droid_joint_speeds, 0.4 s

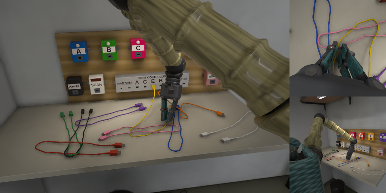R joints 125 25 -70 108 62 -71 -2, 344 -747 37, 14 34 -93, 91 -41 -1, 13. Torso joints 609. Base. Camera 386 39 527, 6 -89 -44, -100 -6 -3

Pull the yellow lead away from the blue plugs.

[-0.01, 0.03, 0.04, 0.00, 0.02, 0.03, -0.01, 0.89, 0.000, 0.000, 0.000, 0.000]
